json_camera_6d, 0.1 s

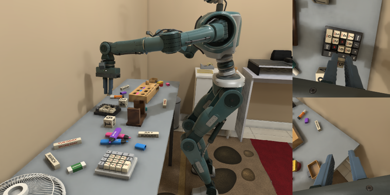R -10 -364 1605, -56 78 -26, -68 -25 69, 29. L -189 -28 989, -4 97 22, -93 -12 34, 15. Base. Camera 426, 0 -94 -35
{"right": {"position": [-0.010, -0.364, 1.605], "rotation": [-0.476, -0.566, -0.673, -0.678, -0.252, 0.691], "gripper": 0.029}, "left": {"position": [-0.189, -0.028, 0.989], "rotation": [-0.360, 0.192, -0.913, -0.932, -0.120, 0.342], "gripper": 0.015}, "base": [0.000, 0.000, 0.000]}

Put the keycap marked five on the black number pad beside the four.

{"right": {"position": [-0.011, -0.364, 1.605], "rotation": [-0.476, -0.567, -0.673, -0.678, -0.252, 0.691], "gripper": 0.029}, "left": {"position": [-0.191, -0.027, 0.988], "rotation": [-0.328, 0.196, -0.924, -0.944, -0.109, 0.312], "gripper": 0.010}, "base": [0.000, 0.000, 0.000]}
